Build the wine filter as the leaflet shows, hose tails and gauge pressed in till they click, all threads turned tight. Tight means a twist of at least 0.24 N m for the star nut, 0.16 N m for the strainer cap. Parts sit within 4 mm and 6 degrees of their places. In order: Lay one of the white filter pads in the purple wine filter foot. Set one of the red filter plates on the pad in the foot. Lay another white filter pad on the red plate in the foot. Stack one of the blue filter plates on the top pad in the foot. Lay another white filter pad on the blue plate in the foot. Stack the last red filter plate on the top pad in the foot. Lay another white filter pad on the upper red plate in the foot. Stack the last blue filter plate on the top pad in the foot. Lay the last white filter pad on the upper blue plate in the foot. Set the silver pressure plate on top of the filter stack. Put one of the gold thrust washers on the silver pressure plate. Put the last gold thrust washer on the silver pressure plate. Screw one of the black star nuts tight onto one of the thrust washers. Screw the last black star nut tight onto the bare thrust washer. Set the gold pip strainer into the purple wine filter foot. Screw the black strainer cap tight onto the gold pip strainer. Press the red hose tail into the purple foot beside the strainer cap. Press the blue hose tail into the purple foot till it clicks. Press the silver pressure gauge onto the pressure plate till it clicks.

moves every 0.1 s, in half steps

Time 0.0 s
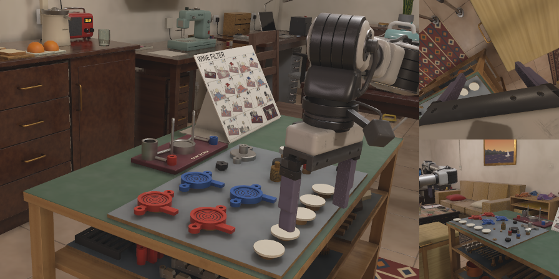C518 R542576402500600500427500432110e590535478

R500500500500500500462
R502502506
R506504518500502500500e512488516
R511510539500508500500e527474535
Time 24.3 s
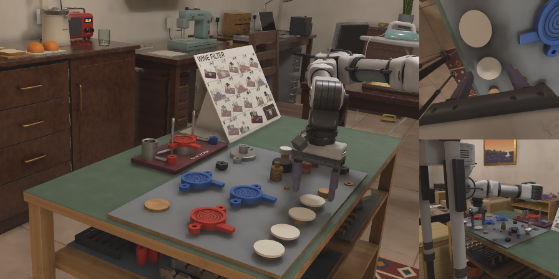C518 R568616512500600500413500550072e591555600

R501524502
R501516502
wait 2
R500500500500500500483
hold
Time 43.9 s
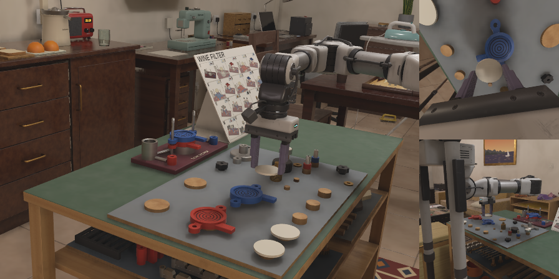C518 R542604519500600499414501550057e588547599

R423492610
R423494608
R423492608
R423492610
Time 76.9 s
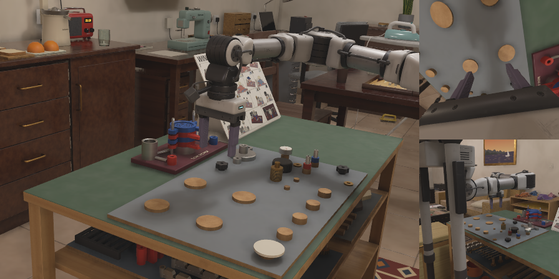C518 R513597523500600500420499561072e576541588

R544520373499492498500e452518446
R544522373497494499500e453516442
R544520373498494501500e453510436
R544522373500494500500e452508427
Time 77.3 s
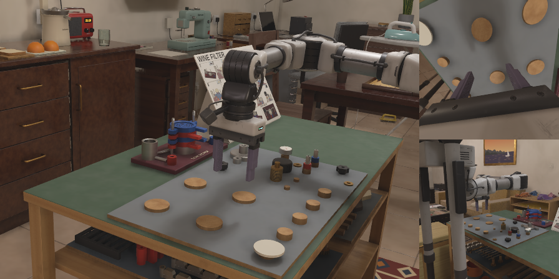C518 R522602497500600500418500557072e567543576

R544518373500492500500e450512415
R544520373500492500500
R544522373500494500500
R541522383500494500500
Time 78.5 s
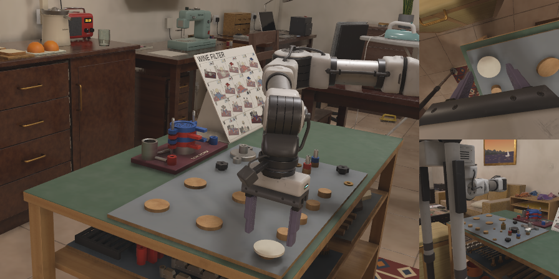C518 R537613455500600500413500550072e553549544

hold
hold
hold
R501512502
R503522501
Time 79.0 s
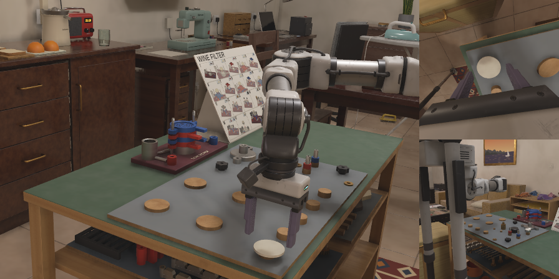C518 R537615455500600500413500550072e553549545

R503530501
R503526501
R500518500
hold
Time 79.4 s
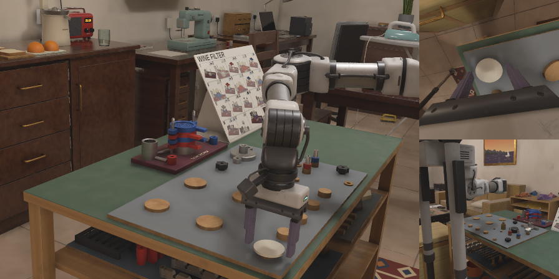C518 R537619455500600500413500550072e553552545

hold
R500500500500500500483
hold
hold
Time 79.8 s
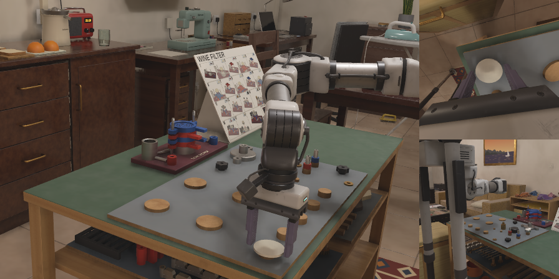C518 R537619455500600500413500550058e553552544

hold
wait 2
R501488502
R499472504
R493450517
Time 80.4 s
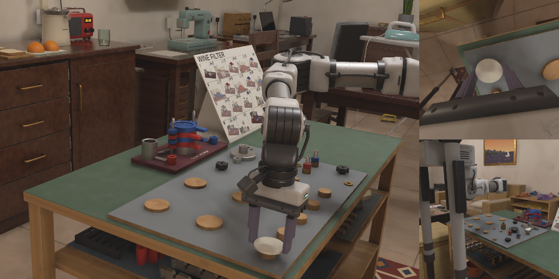C518 R537617456500600500413500550057e553550545

R487436536
R475436570
R466448600
R458466620e536486595
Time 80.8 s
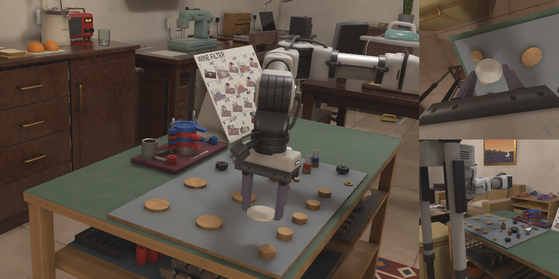C518 R533605468500600500413500550057e556544556

R456476625e540496594
R456482627
R456480627
R456486627
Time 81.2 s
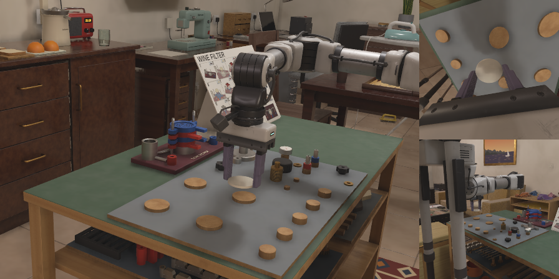C518 R524601493500600499413500550057e565543574

R454482625
R456482627
R456482627
R454482627
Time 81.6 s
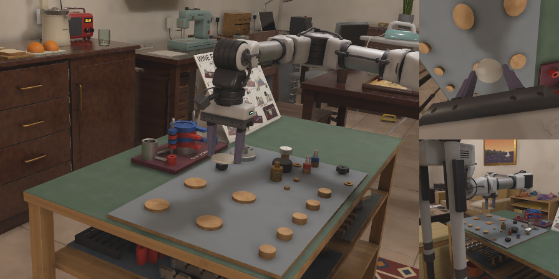C518 R515597519500600499413500550057e575541587

R454482625e535498535
R456482625
R456482625
R456480627
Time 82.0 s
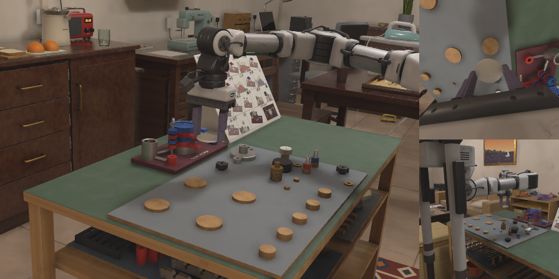C518 R505594544500600499413500550057e582540593

R456482627
R456482627
R454482627
R454484625
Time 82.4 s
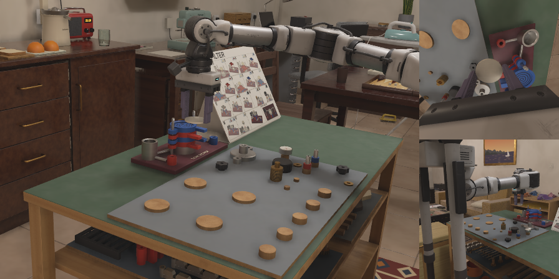C518 R497590569500600499413500550057e584539595

R457488622
R462506608
R470524586
R481536549
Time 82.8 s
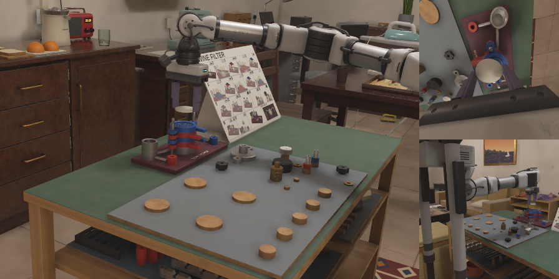C518 R489591591500600499413500550057e579539591

R489536518
R496528501
R500518500
hold
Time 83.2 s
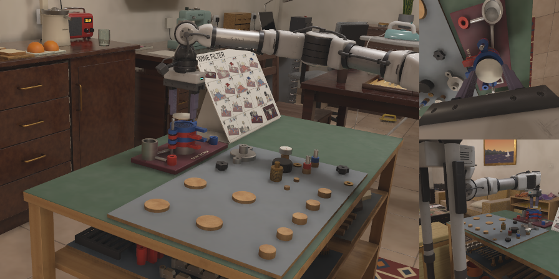C518 R488596594500600500413500550057e578542590

hold
R499500498
hold
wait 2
R502512499
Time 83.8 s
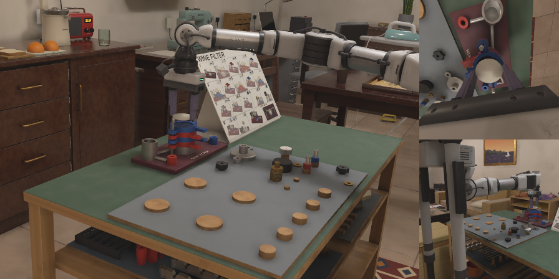C518 R488596594500600500413500550057e579542591

R502522499
R503528501
R501522502500500500511
R501514502
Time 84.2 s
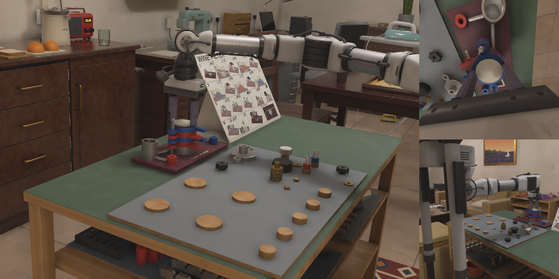C518 R488601594500600500413500550057e579544591

R500506500
hold
hold
hold
R500490500
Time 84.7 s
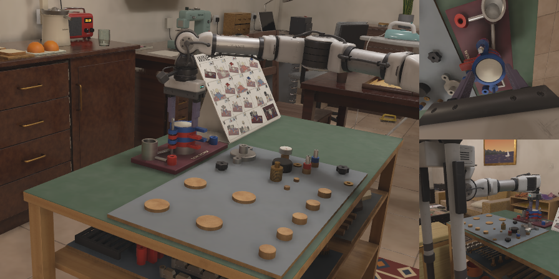C518 R488602594500600500413500550068e579544591

R502476499
R515452499
R532440500500498500521
R567452499
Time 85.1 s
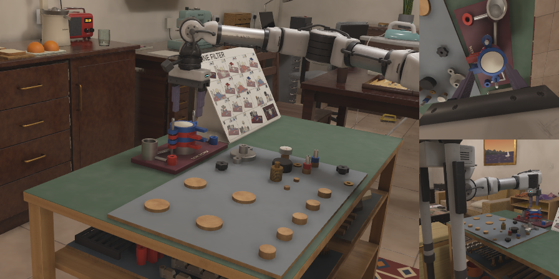C518 R492592594499600500413499549068e582540593

R602480495499498498500
R623508495499498498500
R626526493e613522565
R624540492499496498500
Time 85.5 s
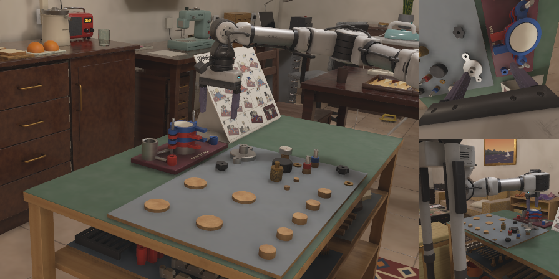C518 R516594592500600501412499548089e602540607

R618546494
R597554495
R570558495
R537552496497498499500
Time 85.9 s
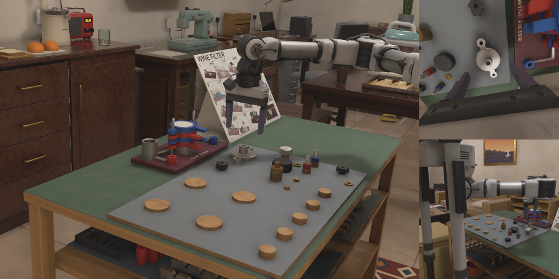C518 R533604591500600501412500547089e620546614

R515542499
R503526501
R500514500
hold
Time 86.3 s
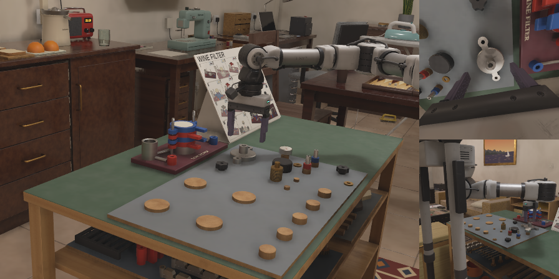C518 R534609592500600500411500546089e622549614

R499502498
R500502500
hold
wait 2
R497508499
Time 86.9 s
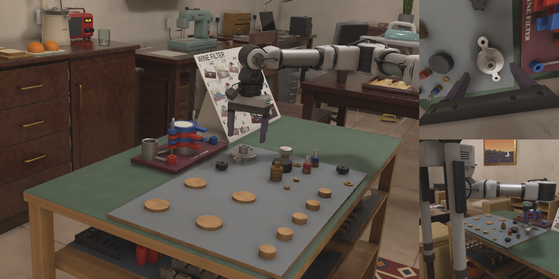C518 R534609592500600500411500546089e622549614

R493518498
R493532498
R494540500
R498544501
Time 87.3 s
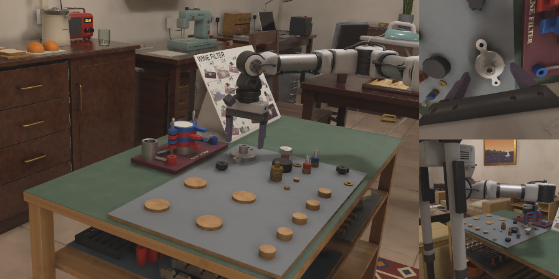C518 R533615591500600500411500546089e621552614

R498540501
R500534500
R500526500
R500514500
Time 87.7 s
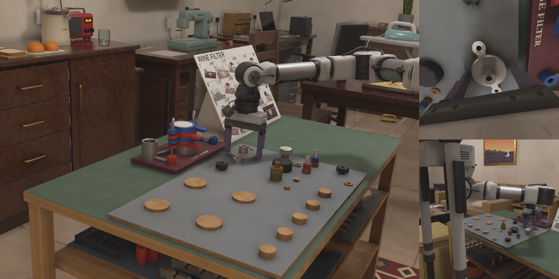C518 R533622591500600500411500546089e621555613

hold
hold
R500500500500498500481
hold
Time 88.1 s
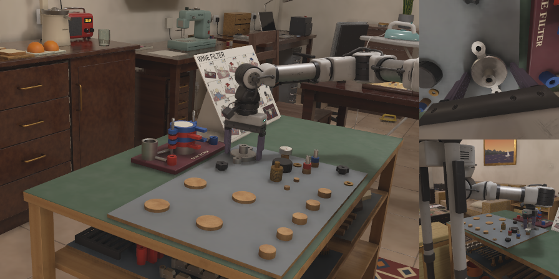C518 R533622591500600500411500546089e620555613

hold
hold
hold
hold
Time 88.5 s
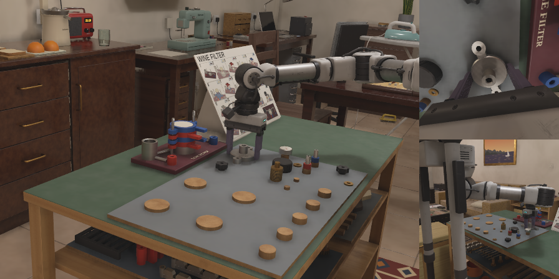C518 R533622591500600500411500546075e620555613

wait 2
R500488500
R498470501
R490436501501502502500
R477410501
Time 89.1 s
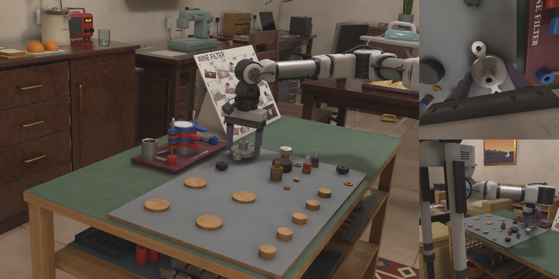C518 R532617591500600500411500546075e620553613

R454396501500504500500
R431402502500506500500e437458481
R408418503500510500500
R398434505500510500500
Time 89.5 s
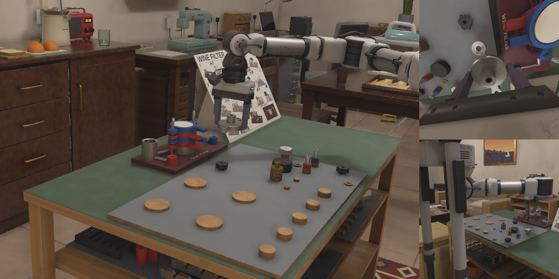C518 R520599592500600499413501550075e609544610

R390442505503510501500
R390446505503512501500
R393454507501512502500
R403466505501510502500
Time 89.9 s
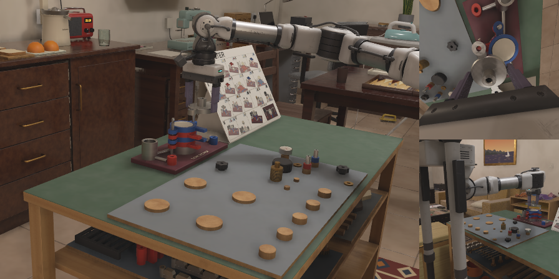C518 R498589593501600499417501556075e588538598

R432492504501506502500
R463516504
R487524506
R497514503
